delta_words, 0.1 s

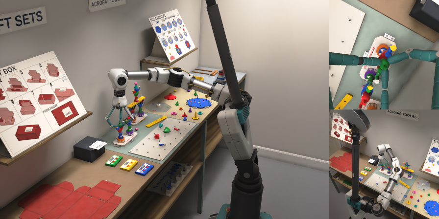R -240 926 1820, -3 100 -3, -87 -1 49, 15, tips 0 -12 164, 13 7 167, -12 9 164. Camera 1002, 0 40 91, 100 0 0

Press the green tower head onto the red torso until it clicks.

R down 2 tipaway 0 close 15t500512495i481490489m517488492
